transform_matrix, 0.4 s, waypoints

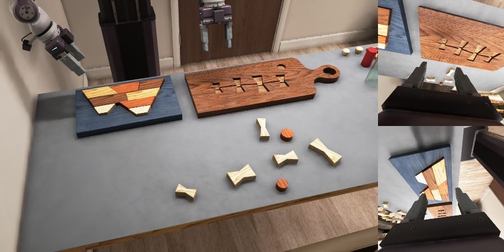R 315 -187 175, 1 44 -90, -100 0 -1, 70. L 349 264 191, 40 0 -92, 0 100 0, 68. Base. Camera 1223 -38 828, -64 15 -75, 23 97 -1
right matrix: 0.009 -1.000 0.011 0.315 -0.900 -0.003 0.436 -0.187 -0.436 -0.014 -0.900 0.175; gripper: 0.070
left matrix: -0.916 0.000 0.400 0.349 0.000 1.000 -0.002 0.264 -0.400 -0.002 -0.916 0.191; gripper: 0.068
base: 0.000 0.000 0.000

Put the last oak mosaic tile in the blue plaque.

right matrix: 0.010 -1.000 0.003 0.314 -0.899 -0.007 0.437 -0.189 -0.437 -0.007 -0.899 0.181
left matrix: -0.916 0.000 0.401 0.348 0.000 1.000 -0.001 0.264 -0.401 -0.002 -0.916 0.191
